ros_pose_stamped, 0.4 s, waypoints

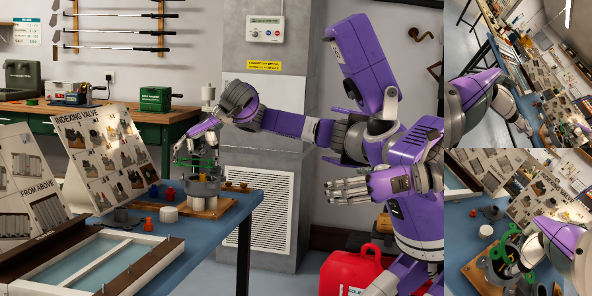R 566 -211 1021, 0 0 -100, 90 -43 0, 55, tips 17 1 125, 19 31 82, 4 112 125, -10 40 66. L 421 284 1081, 33 -93 -18, -92 -36 17, 96, tips 15 12 123, 21 -106 124, 4 -106 125, -13 -107 122. Base. Camera 1173 1318 1373, -40 -90 -18, -92 40 3
right_pose: {position: {x: 0.5659, y: -0.2111, z: 1.0212}, orientation: {x: 0.844, y: 0.536, z: 0.001, w: 0.001}}
right_gripper: {position: 0.0550}
right_thumb: {thumb_x: 0.0170, thumb_y: 0.0014, thumb_z: 0.1248}
right_index: {index_x: 0.0191, index_y: 0.0312, index_z: 0.0822}
right_middle: {middle_x: 0.0037, middle_y: 0.1116, middle_z: 0.1246}
right_ring: {ring_x: -0.0101, ring_y: 0.0401, ring_z: 0.0659}
left_pose: {position: {x: 0.4207, y: 0.2835, z: 1.0813}, orientation: {x: 0.663, y: -0.386, z: 0.490, w: 0.414}}
left_gripper: {position: 0.0960}
left_thumb: {thumb_x: 0.0150, thumb_y: 0.0120, thumb_z: 0.1231}
left_index: {index_x: 0.0211, index_y: -0.1056, index_z: 0.1242}
left_middle: {middle_x: 0.0040, middle_y: -0.1062, middle_z: 0.1253}
left_ring: {ring_x: -0.0126, ring_y: -0.1069, ring_z: 0.1215}
base: {forward: 0.0000, left: 0.0000, turn_left: 0.000}

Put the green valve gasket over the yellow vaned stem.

right_pose: {position: {x: 0.5490, y: -0.2001, z: 1.0060}, orientation: {x: 0.896, y: 0.443, z: 0.000, w: 0.000}}
right_gripper: {position: 0.0398}
right_thumb: {thumb_x: 0.0168, thumb_y: 0.0077, thumb_z: 0.1245}
right_index: {index_x: 0.0191, index_y: 0.0311, index_z: 0.0820}
right_middle: {middle_x: 0.0032, middle_y: 0.1064, middle_z: 0.1258}
right_ring: {ring_x: -0.0101, ring_y: 0.0403, ring_z: 0.0655}
left_pose: {position: {x: 0.4206, y: 0.2835, z: 1.0811}, orientation: {x: 0.663, y: -0.386, z: 0.490, w: 0.414}}
